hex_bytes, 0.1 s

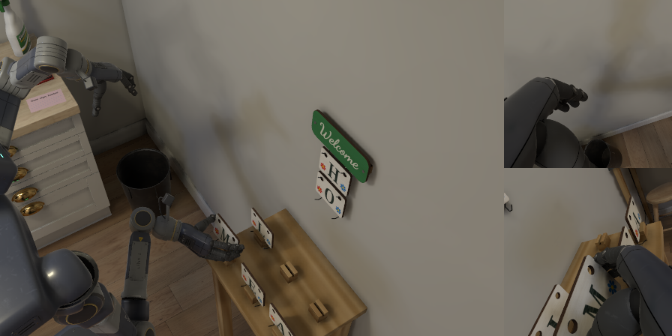R -68 1294 844, 78 38 49, 54 0 -84, 96, tips 14 -13 122, 21 110 122, 4 108 123, -12 109 121, -28 104 102. L -360 1003 1058, 0 100 0, -72 0 -70, 96, tips 15 12 123, 21 -106 124, 4 -106 125, -13 -107 122, -28 -104 102. Base. Camera 1428, 0 77 64, 100 0 0

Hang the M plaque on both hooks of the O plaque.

90E8377DF7FE7EA7FC0B1800800800800800800800800800800800800800800800800800800800800800000800800800800800800800800800800800800800800800800800800
